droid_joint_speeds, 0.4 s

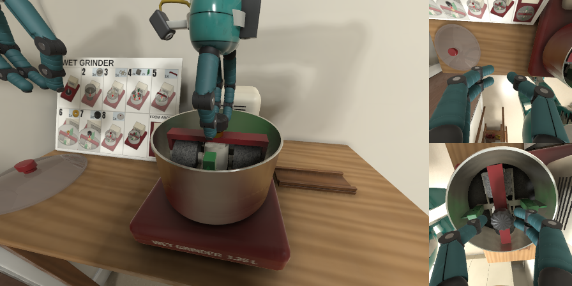R joints 96 39 -71 105 -90 91 -76, 405 -15 189, 0 0 -100, 96 -29 0, 46, tips 0 -32 146, 12 31 147, -12 31 147. L joints 89 75 -63 112 -82 93 -44, 438 243 244, 1 0 -100, -21 -98 0, 22, tips 0 20 146, 12 -19 147, -12 -19 146. Torso joints 466. Base. Head -2 32. Camera 197 -4 276, 85 -4 -53, -4 -100 0

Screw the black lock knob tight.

[-0.01, 0.01, 0.01, 0.01, -0.01, 0.01, -1.96, 0.63, 0.000, 0.000, 0.000, 0.000, 0.000, 0.000, 0.000, 0.000, 0.000, 0.00, 0.00, 0.00, 0.00, 0.00, 0.00, 0.00, 0.83, 0.000, 0.000, 0.000, 0.000, 0.000, 0.000, 0.000, 0.000, 0.000, 0.000, 0.000, 0.000, 0.000, 0.00, 0.00]
